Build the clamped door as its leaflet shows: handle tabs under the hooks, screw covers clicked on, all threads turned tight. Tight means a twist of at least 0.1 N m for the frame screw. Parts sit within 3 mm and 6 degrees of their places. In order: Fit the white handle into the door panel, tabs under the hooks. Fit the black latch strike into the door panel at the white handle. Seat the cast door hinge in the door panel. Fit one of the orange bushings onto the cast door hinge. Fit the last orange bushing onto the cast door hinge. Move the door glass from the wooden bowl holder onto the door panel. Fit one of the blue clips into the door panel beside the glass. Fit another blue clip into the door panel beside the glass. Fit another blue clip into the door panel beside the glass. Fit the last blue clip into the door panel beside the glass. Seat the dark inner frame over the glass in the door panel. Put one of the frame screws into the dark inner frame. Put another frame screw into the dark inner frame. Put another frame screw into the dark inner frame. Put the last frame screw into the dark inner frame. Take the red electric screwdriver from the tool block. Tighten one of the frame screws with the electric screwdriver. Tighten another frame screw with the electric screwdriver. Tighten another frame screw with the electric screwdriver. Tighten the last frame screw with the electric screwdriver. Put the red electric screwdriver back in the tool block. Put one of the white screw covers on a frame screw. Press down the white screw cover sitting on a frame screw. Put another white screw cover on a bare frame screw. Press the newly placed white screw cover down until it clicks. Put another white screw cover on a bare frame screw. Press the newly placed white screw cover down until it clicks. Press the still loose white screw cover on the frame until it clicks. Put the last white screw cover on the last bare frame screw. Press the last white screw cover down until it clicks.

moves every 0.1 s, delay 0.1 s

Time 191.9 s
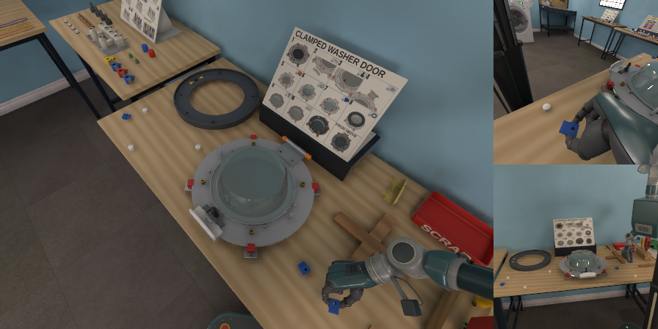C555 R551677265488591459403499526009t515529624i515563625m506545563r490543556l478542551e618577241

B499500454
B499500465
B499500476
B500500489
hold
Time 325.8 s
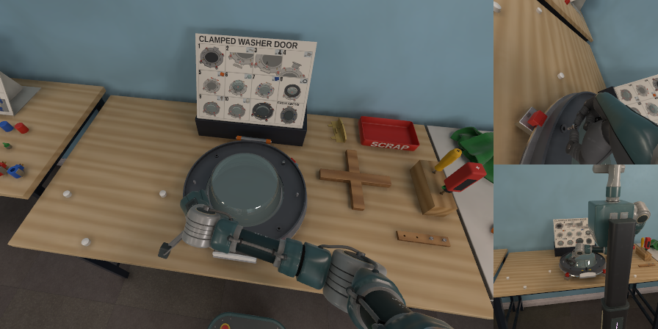C555 R460674322514597518439494579001t518534606i519556608m506543570r490541563l479539557e549626268

R500500499
hold
hold
R499502499
R499504499
R499506500
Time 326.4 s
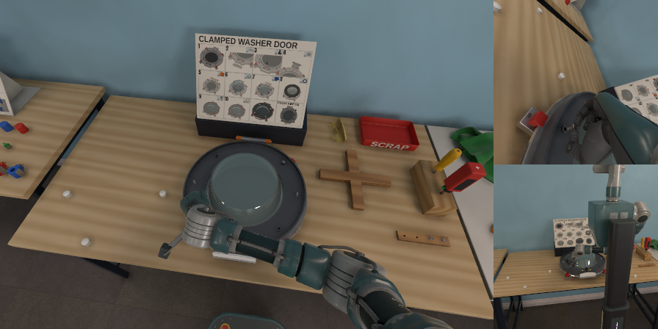C555 R460675322513597518439494579001t518534606i519556608m506543570r490541563l479539557e548626268

R500506501
R500506501
R500504502
R500504503
R500504503t499501499
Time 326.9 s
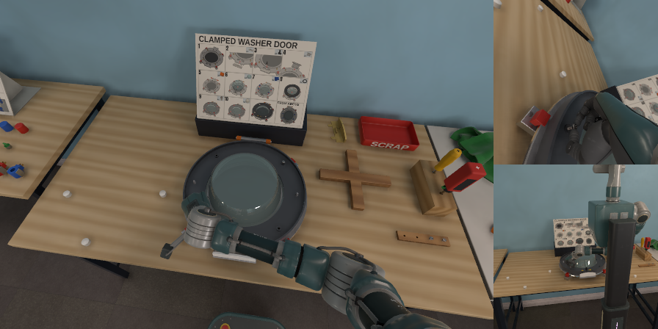C555 R460678323513597518439494579001t518534606i519556608m506543570r490541563l479539557e548627267

R500504501
R500504500
R500504499
R499503499e500498503
hold
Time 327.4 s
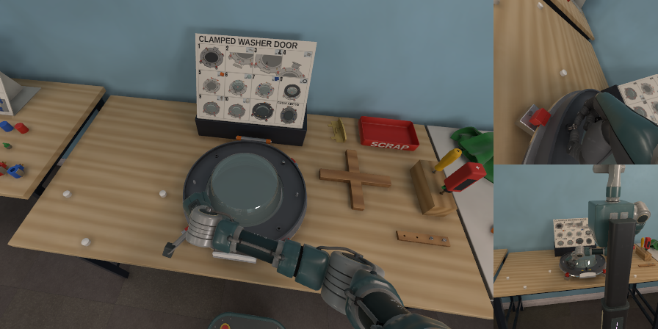C555 R460680324513597518439494579000t517534606i519556608m506543570r490541563l479539557e547627267

R499500499
hold
hold
Ri500499500
R499499500
